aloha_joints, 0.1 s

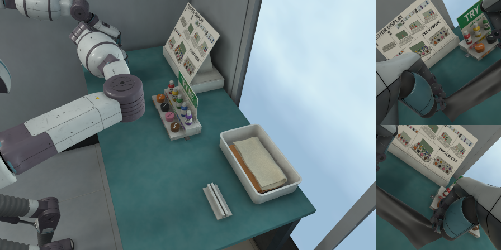R joints 120 -14 -90 90 54 -97 100, 573 405 193, 1 0 -100, 100 4 1, 0, tips 22 47 152, 32 58 153, 6 58 154. L joints 66 105 -46 111 96 -41 3, 584 604 194, 0 0 -100, -99 14 0, 0, tips 22 -40 153, 30 -58 153, 6 -55 152. Torso joints 408. Base. Camera 454 -741 968, 28 65 -70, 93 -36 4
[1.149, 1.832, -0.801, 1.934, 1.679, -0.711, 0.057, 0.00, 0.022, -0.040, 0.153, 0.030, -0.058, 0.153, 0.006, -0.055, 0.152, 2.103, -0.252, -1.573, 1.569, 0.947, -1.691, 1.743, 0.00, 0.022, 0.047, 0.152, 0.032, 0.058, 0.153, 0.006, 0.058, 0.154, 0.408, 0.000, 0.000, 0.000]

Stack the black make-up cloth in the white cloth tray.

[1.150, 1.834, -0.803, 1.932, 1.682, -0.709, 0.052, 0.00, 0.025, -0.069, 0.143, 0.028, -0.042, 0.145, 0.007, -0.051, 0.150, 2.103, -0.254, -1.574, 1.567, 0.948, -1.692, 1.742, 0.00, 0.025, 0.071, 0.142, 0.028, 0.042, 0.146, 0.007, 0.051, 0.150, 0.408, 0.001, -0.027, 0.000]
